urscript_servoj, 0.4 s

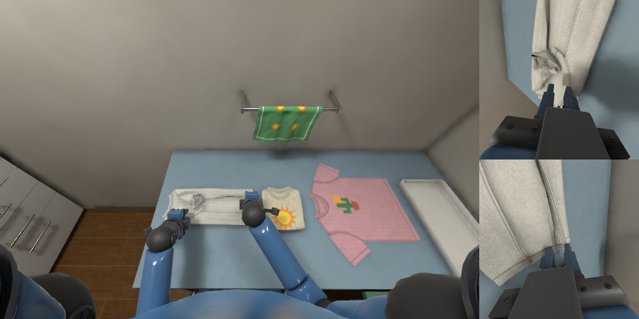R joints -34 -7 112 -22 -72 -55, 478 -46 44, 64 -1 -77, 77 0 64, 22. L joints 3 -28 129 3 -61 -94, 402 225 51, 64 0 -77, -77 1 -64, 22. Torso joints 671. Base. Head 0 52. Camera 106 0 791, 62 0 -78, 0 -100 0
servoj([-0.5903, -0.1271, 1.9541, -0.3900, -1.2485, -0.9630]) # right
rq_move(195) # right
servoj([0.0590, -0.4948, 2.2563, 0.0472, -1.0655, -1.6445]) # left
rq_move(196) # left
set_torso([0.671])
set_base([0.000, 0.000, 0.0000])
set_head([0.0007, 0.9011])

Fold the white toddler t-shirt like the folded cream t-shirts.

servoj([-0.5967, -0.1274, 1.9998, -0.3725, -1.3164, -0.9793]) # right
servoj([0.0590, -0.4983, 2.2963, 0.0435, -1.1295, -1.6416]) # left
set_base([0.000, 0.000, -0.0001])
set_head([0.0007, 0.9037])
